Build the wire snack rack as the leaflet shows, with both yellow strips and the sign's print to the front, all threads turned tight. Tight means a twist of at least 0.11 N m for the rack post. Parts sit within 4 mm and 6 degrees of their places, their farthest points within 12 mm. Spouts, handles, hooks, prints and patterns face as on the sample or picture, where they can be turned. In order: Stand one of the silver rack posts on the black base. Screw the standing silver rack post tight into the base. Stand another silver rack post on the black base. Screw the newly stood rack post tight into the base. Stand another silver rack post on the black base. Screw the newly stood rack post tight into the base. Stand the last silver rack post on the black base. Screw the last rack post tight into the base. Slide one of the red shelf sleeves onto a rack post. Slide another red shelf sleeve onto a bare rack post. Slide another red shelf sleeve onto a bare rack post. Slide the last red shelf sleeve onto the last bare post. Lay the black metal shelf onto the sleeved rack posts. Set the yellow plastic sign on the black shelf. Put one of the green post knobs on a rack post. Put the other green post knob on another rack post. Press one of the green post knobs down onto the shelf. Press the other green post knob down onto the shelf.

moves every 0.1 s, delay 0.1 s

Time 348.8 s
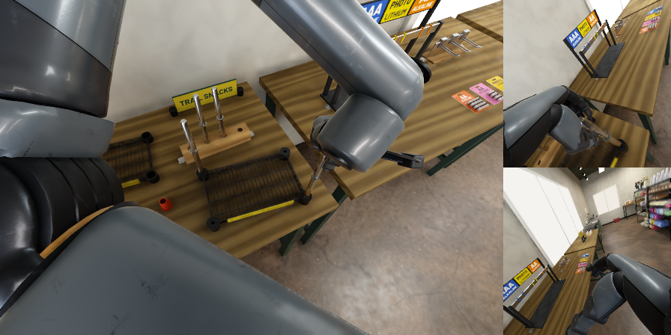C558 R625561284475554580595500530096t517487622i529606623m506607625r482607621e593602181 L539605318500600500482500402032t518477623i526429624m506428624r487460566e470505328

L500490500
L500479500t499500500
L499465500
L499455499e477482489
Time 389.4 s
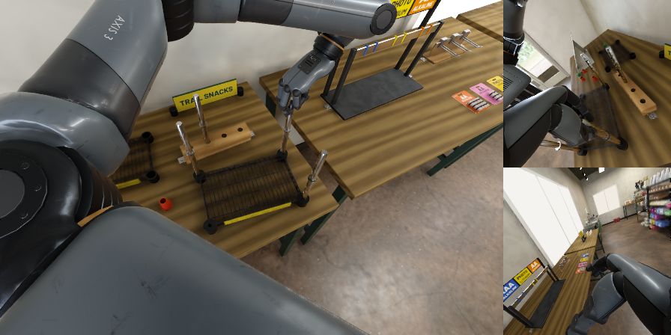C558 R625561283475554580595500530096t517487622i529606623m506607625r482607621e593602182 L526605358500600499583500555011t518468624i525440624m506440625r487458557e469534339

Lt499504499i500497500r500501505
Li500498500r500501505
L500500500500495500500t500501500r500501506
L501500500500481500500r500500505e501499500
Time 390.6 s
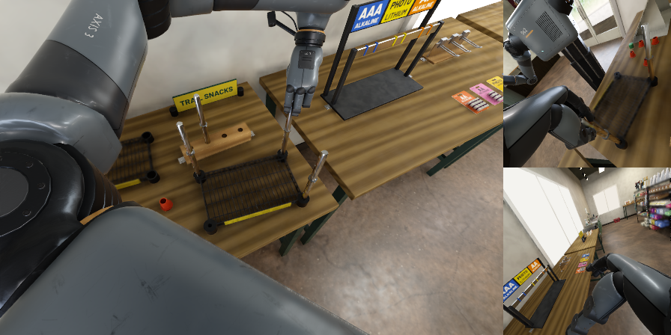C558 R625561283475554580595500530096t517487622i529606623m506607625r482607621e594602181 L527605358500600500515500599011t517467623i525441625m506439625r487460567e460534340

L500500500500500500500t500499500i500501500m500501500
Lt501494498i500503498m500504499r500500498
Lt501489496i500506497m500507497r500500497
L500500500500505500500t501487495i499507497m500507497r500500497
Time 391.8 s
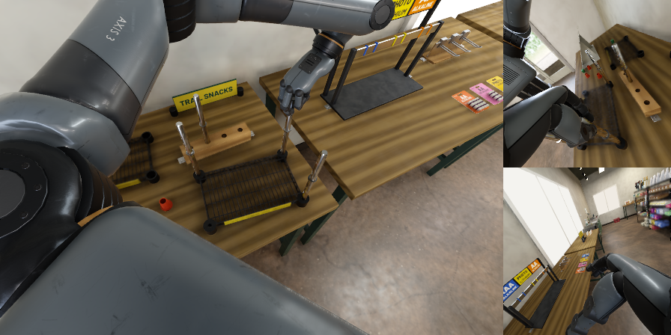C558 R625561283475554580595500530096t517487622i529606623m506607625r482607621e593602182 L527605358500600499582500557005t520463623i524442625m506441624r487460559e470535339

Lt496485494i499511496
Lr500499499
Lt497490496i499507497m500505497
Lt499498499i500502499m500501499
Lt500501500i500499500m500499500r500501501
Lt500502500i500499500m500499500
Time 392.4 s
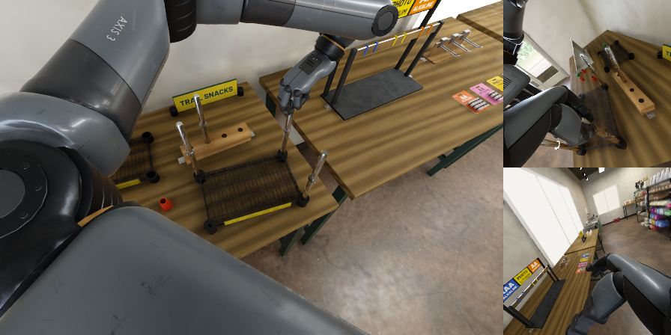C558 R625561283475554580595500530096t517487622i529606623m506607625r482607621e593602181 L527605358500600500583500555007t521463623i525441625m506440624r487458557e470534339

Lt500502500i500499500m500498500
Lt500502500i500498500m500498500
Lt500503500i500497500m500497500
Lt500502500m500497500
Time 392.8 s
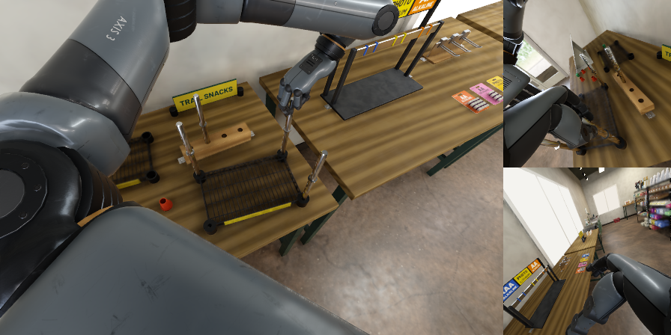C558 R625561283475554580595500530096t517487622i529606623m506607625r482607621e593602181 L527605358500600500583500555012t521466623i525438625m506437624r487459558e470534339

Li500499500m500499500
Lt498502501i500499500r500501504
L499501500500494500500t497502501r500501506
L499501499500476500500t497502501r500501506e496499500
L500500499500459499500t497498500i500505500m500503500r500500505
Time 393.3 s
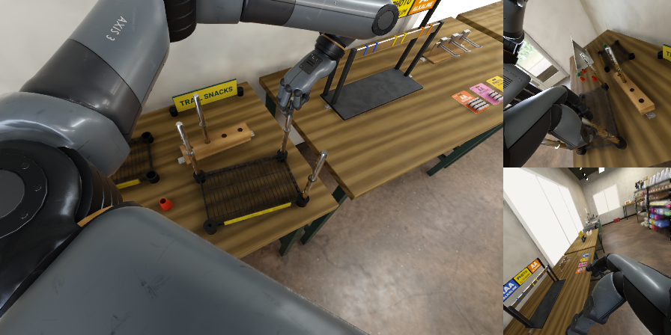C558 R625561283475554580595500530096t517487622i529606623m506607625r482607621e593602182 L527605358500600500579500561017t519469624i525436625m506436624r487460563e469534339

L500500499499452499500t498495500i499506500m500504501e483500502
L498500500499457499500t499495500i499506500m500504501
L499499500499475499500t500495500i500500499m500505500
Lt501501499m500506499
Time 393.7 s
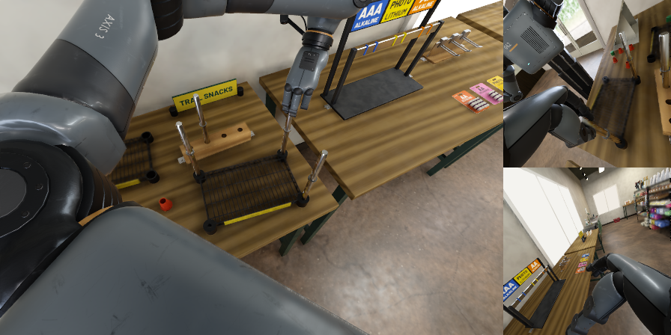C558 R625560283475554580595500530096t517487622i529606623m506607625r482607621e594602181 L527605358500600500527500596010t516466624i525440626m506439625r487460566e463534340

Lt501493498i499506498m500504498
Lt502485495i499510498m500506497r500500498
Lt502481494i499511497m500506496r500500497
Lt502480493i499512496m500507496
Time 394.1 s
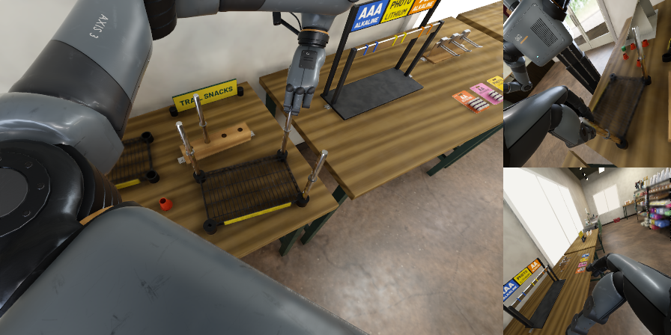C558 R625561283475554580595500530096t517487622i529606623m506607625r482607621e593602182 L527605358500600500525501597008t517465623i525441625m506442624r487460565e462534340

L500500500501514500500t502479492i499512496m500508496r500500497
L501500500501534500500r500500497e518499498
L501500499501546501500t502479491i499513495r500500497
L501500499501548502500t501478491i499515494m500508496r500500497e516497497
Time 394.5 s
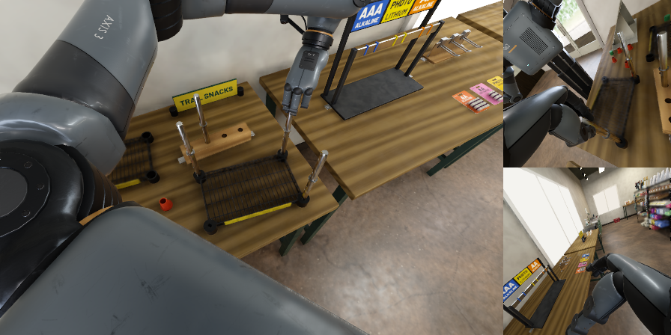C558 R625560283475554580595500530096t517487622i529606623m506607625r482607621e594602181 L527605358501600500547500588006t518464623i525440625m506443624r487460562e466534339

L500499500500535501500t498479491i499516494m500506497
L498499500500515500500t495480492i499517494r500499498
hold
hold
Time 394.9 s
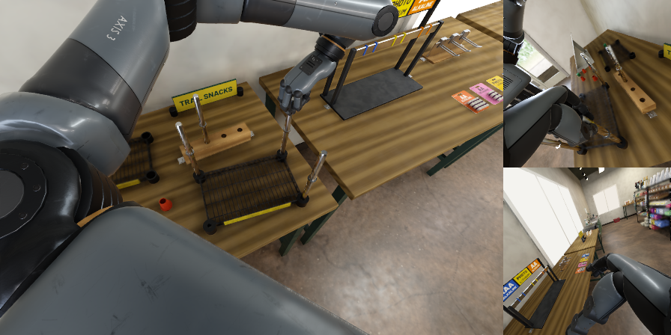C558 R625561283475554580595500530096t517487622i529606623m506607625r482607621e593602181 L527605358500600499583500555004t522463623i525439625m506446623r487460559e470534339

R499500500 L499499500t496482493i499516494m500503498r500499499
Lt497492497i499507498m500501499
R499499500 Lt501500500i500499500m500499500r500501500
Lt500501500r500501501
Lt500501500i500499500m500498500
Lt500502500i500498500m500497500
Lt500503500i500496500m500496500
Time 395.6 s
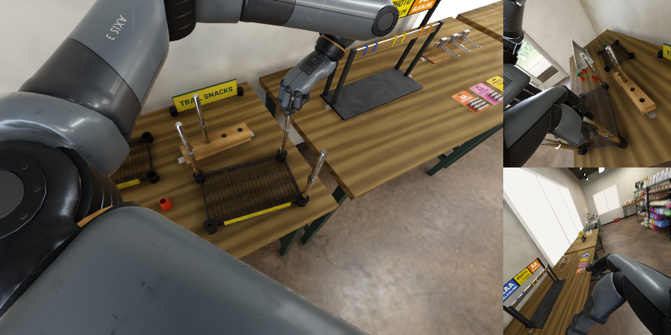C558 R625561284475554580595500530096t517487622i529606623m506607625r482607621e593602182 L527605358500600500583500555009t523466623i525437626m506444623r487459558e470534339

Lt497511500i501492499m500487501r500500504
R500500500 L500500500t496511500i501493499m500483501r500501506
Lt496508500m500489501r500501506
Lt497503500m500497500r500500504
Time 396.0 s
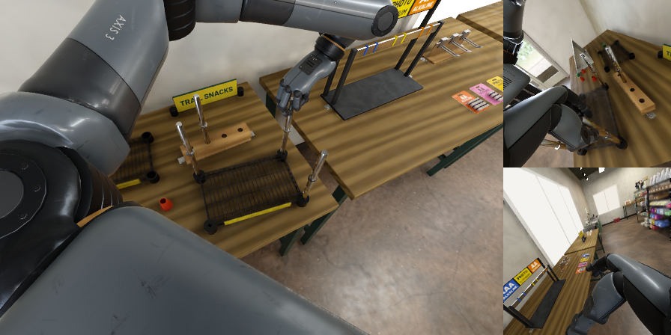C558 R625561284475554580595500530096t517487622i529606623m506607625r482607621e593602181 L527605358500600500583500555027t520474623i526430625m506432624r487460562e470534339

R500500499 Lm500501500
hold
L500493500i500501500r500500501
L499483500
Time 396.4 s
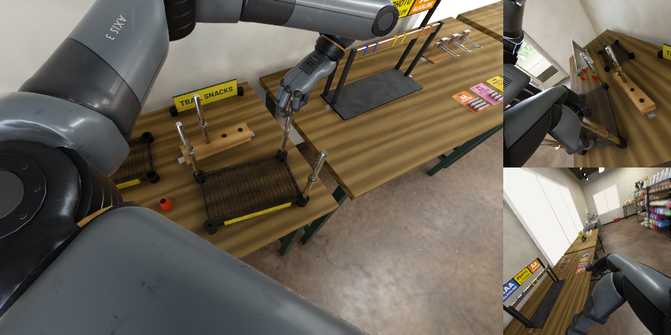C558 R625561283475554580595500530096t517487622i529606623m506607625r482607621e593602181 L527605358500600500583500555033t517477623i526428625m506429624r487460566e470533339

L494473500500497500500e493484498
L487468500500491500500e487475496
L473472501500481500500e474476497
L459482503499471499500e458484498
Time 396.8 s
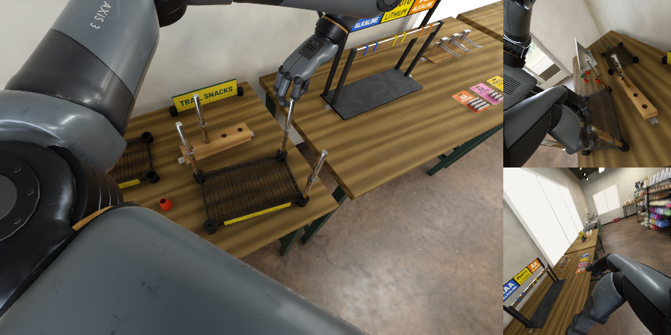C558 R625561283475554580595500530096t517487622i529606623m506607625r482607621e593602181 L524595358500600500580500560032t517477623i526429625m506429624r487460566e467527338

L451489505499465499500e450490497
L449490506499464499500e446492493
R499499501 L449490505499464500500e446494488
L451490503499464500500e446498484
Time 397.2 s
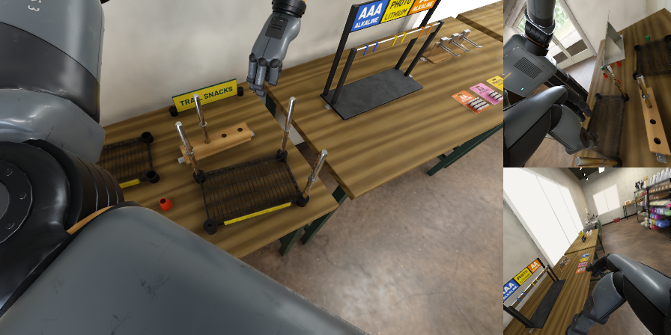C558 R625561283475554580595500530096t517487622i529606623m506607625r482607621e594602181 L503588361501600500537499593032t517477623i526429625m506429624r487460566e441521334

L452489503499464500500
L452489504499465500500
L451491504499465499500
L452493504499464499500
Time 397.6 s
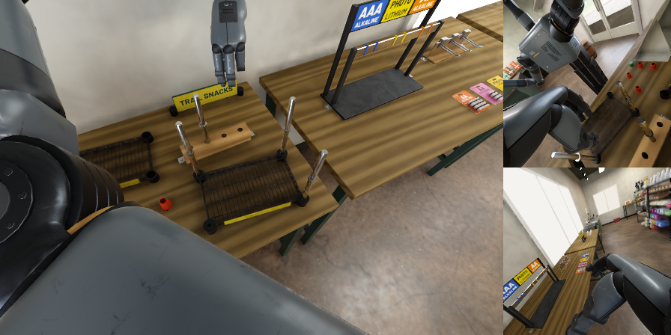C558 R625560284475554580595500530096t517487622i529606623m506607625r482607621e594602182 L485583363500600500490500600032t517477623i526429625m506429624r487460566e423520328

L460501505500466500500
L472511506500469500500
L485516505500476500500
L494516505500484500500
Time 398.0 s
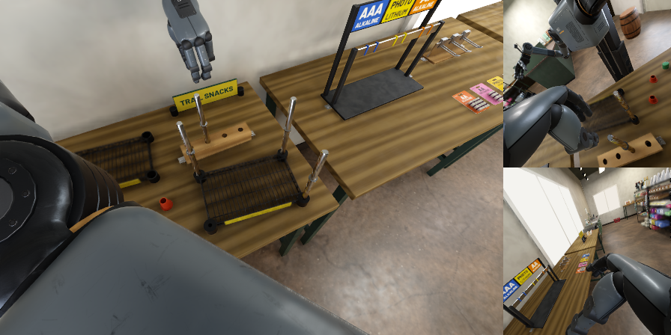C558 R625560284475554580595500530096t517487622i529606623m506607625r482607621e594602182 L467585365500600500439500579032t517477623i526429625m506429624r487460566e406523315

R501501500 L499511503500491500500
L500506501500496500500
hold
L500500500
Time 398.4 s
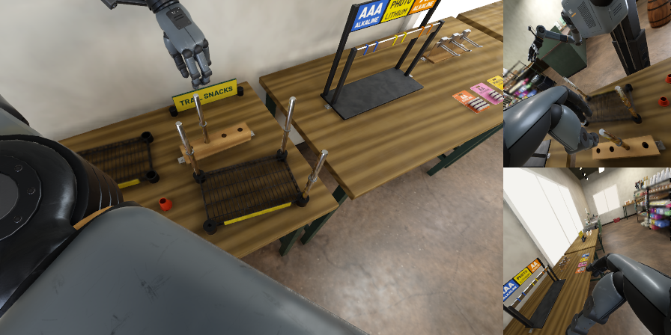C558 R625560283475554580595500530096t517487622i529606623m506607625r482607621e594602181 L466589366500600500430500571032t517477623i526429625m506429624r487460566e404524314

hold
hold
L499508500
L499517499
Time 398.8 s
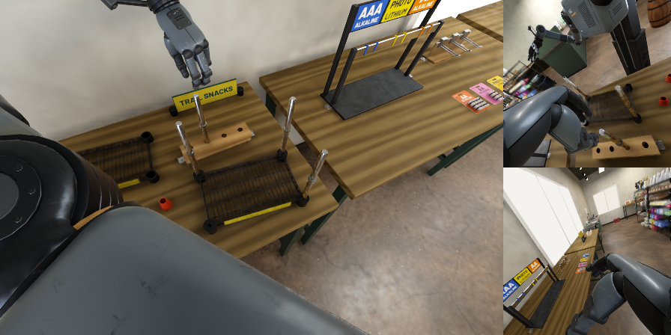C558 R625560283475554580595500530096t517487622i529606623m506607625r482607621e594602181 L466589366500600500430500571032t517477623i526429625m506429624r487460566e405524314

L498524499
L498527499e503501504
L499527500
L500524500
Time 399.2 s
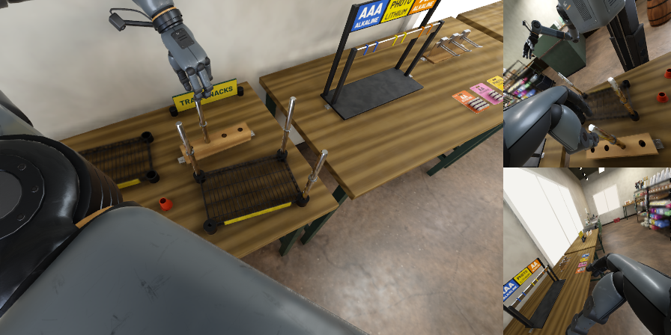C558 R625560283475554580595500530096t517487622i529606623m506607625r482607621e594602181 L466601366500600500430500571032t517477623i526429625m506429624r487460566e406525316

L500520500
L500515500
L500508500
hold
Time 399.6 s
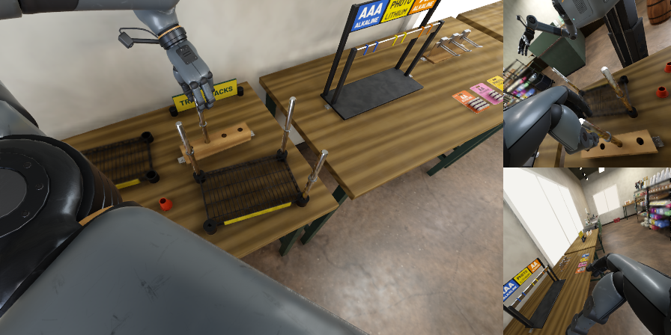C558 R625560283475554580595500530096t517487622i529606623m506607625r482607621e594602181 L466608366500600500430500571032t517477623i526429625m506429624r487460566e407526317

hold
Lt499498500i500503500m500502500
Lt499495500i500505500m500504500
Li500505500m500505500
Lt500496500i500505500m500505500
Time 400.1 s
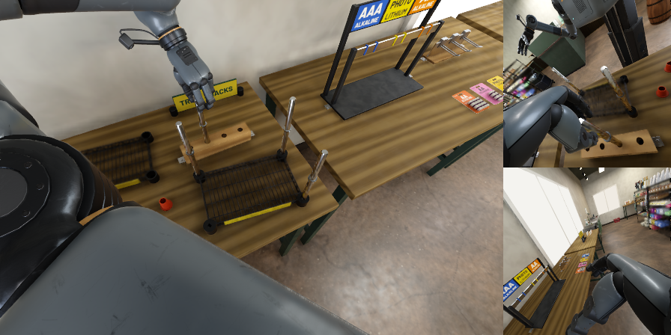C558 R625560283475554580595500530096t517487622i529606623m506607625r482607621e594602181 L466608366500600500430500571024t516474623i525434625m506432624r487460566e407526317

Lt500496500i500505500m500505500
Li499505500m500505500
Lt500496500i499505500m500505500
Lt500496500i499506500m500505500
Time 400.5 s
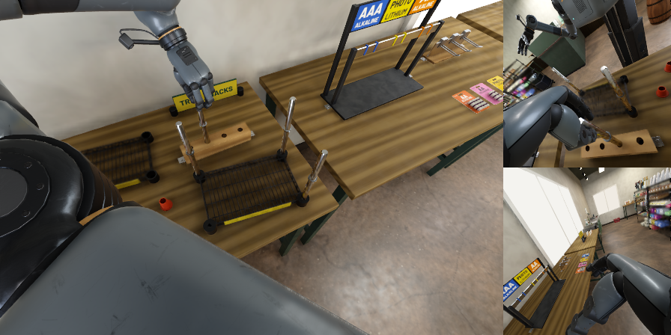C558 R625560283475554580595500530096t517487622i529606623m506607625r482607621e594602182 L466608366500600500430500571014t517470623i525440625m506438624r487460566e407526317

Lt500496500i499506500m500505500
Lt500501500i499506500m500505500
Lt501495499i500503499m500502499
Lt502484495i500506497m500505497r500500498
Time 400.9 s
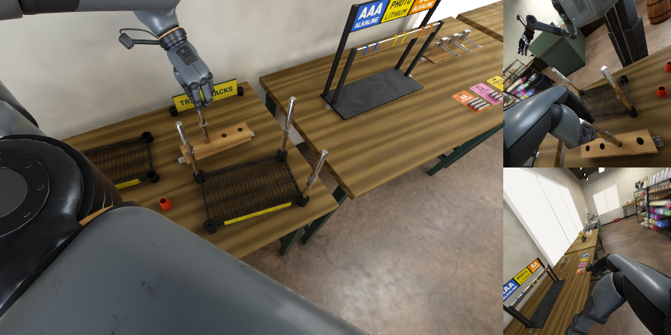C558 R625560283475554580595500530096t517487622i529606623m506607625r482607621e594602182 L466608366500600500430500571010t516470624i524444626m506443625r487460566e407526317

Lt503474490i499509495m500508495r500500497
Lt503474490i499512495m500510495
Li499514494m500511494r500500497
Lr500500497
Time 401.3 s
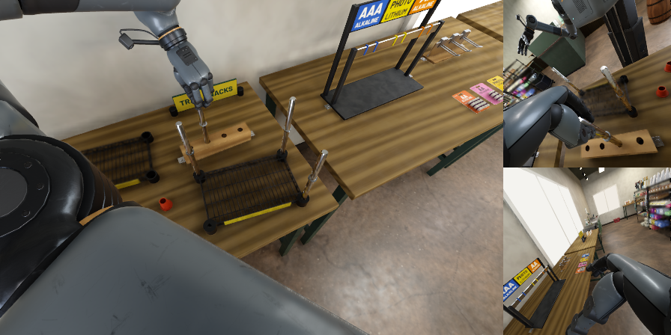C558 R625560283475554580595500530096t517487622i529606623m506607625r482607621e594602181 L466608366500600500430500571006t517465623i524444625m506442624r487460563e407526317

Lr500500497
Li499513495r500500497
hold
L500498500r500499497
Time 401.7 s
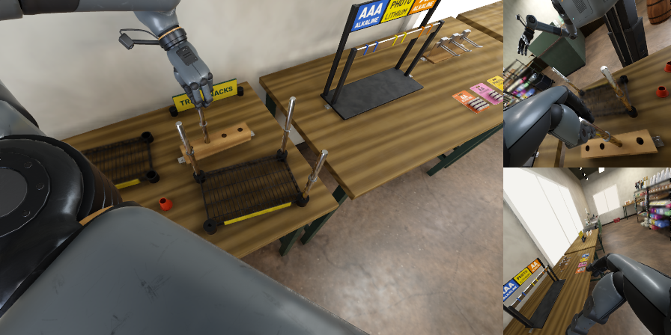C558 R625560283475554580595500530096t517487622i529606623m506607625r482607621e594602181 L466608366500600500430500571006t517465623i524444625m506442624r487460560e407526317

L500489500
L500478500
L500467499r500499499
L501462499
